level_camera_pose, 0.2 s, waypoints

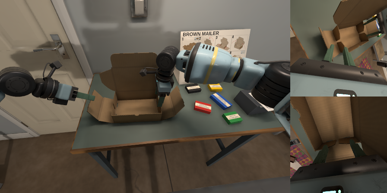R 65 424 386, -8 100 -1, -7 0 100, 69. L -231 361 333, 57 73 38, 79 -36 -49, 30. Base. Head -6 47. Camera 503, 0 73 68, 100 0 0
R516606346492600499493500600069 L442590333557573538579464451030 B500500500 E500500

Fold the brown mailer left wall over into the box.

R516609346492600499493501600070 L425603338547565559583444496039 B500499500
